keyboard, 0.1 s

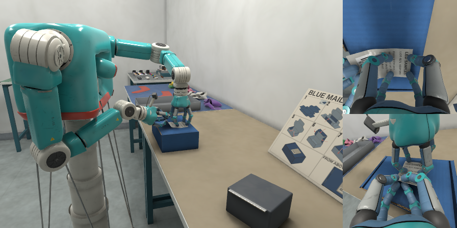R -31 316 967, 69 37 62, 12 79 -60, 10, tips 0 -11 123, 12 0 119, 0 13 124, -9 0 118. L 42 336 975, 1 100 0, 51 -1 86, 46, tips 0 30 123, 29 0 123, 0 -29 123, -29 0 123. Base. Camera 1229, 0 29 96, 100 0 0

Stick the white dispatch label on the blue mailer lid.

R> x10 middle 0 -1 0 L> f1 z8
